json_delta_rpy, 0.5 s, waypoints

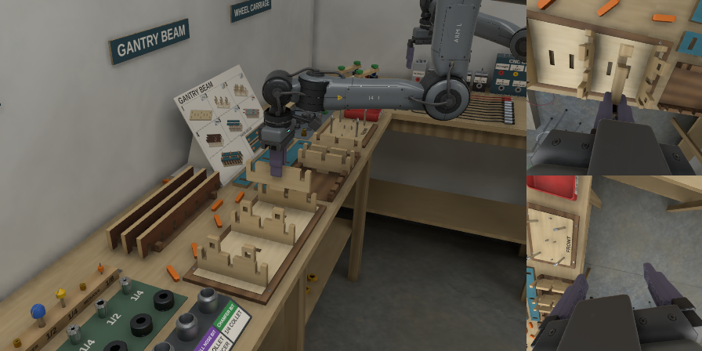R 534 -197 1125, 0 0 -100, -43 -90 0, 94. L 231 538 1020, 1 0 -100, 64 -77 1, 11. Base. Camera -703 1037 1551, 80 -39 -46, -44 -90 -1

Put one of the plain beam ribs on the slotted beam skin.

{"right": {"position": {"x": 0.1, "y": 0.2, "z": 0.0}}, "left": {"position": {"x": -90.1, "y": 124.9, "z": -18.5}, "rotation": {"roll": 0.3, "pitch": 0.2, "yaw": 0.0}, "grip": 0.00}, "base": {"forward": 0.0, "left": -0.1, "turn_left": 0.0}}
